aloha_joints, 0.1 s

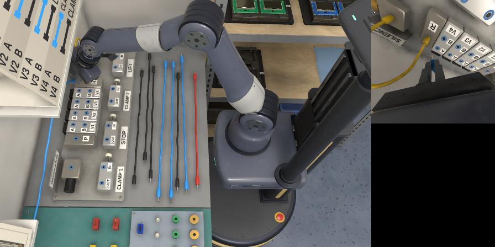R joints 15 40 72 8 40 -64, 658 -140 117, 47 -3 -88, -61 71 -36, 11. Torso joints 412. Base. Camera 327 546 1073, -4 -48 -88, -100 0 4
[0.263, 0.690, 1.264, 0.141, 0.704, -1.124, 0.10, 0.412, 0.000, 0.000, 0.000]

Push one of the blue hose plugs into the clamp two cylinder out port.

[0.300, 0.622, 1.376, 0.344, 0.682, -1.196, 0.00, 0.412, 0.000, 0.000, 0.000]
